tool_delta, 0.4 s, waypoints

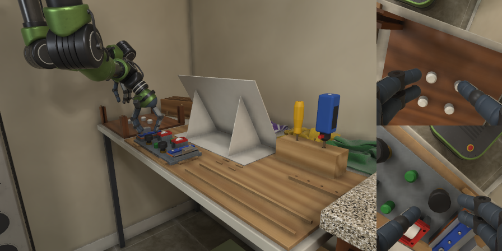R -171 278 952, 0 100 0, -99 0 17, 44, tips 0 -31 145, 12 30 147, -12 30 147. L -335 208 1236, 0 100 0, -75 0 66, 44, tips 0 31 146, 12 -30 146, -12 -30 147. Base. Camera 366, -1 28 96, 100 5 0

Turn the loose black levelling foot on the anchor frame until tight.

R500499531500500500501t500500500i500500500m500500500 L501498500500500500501t500501500i500500500m500500500 B500500500
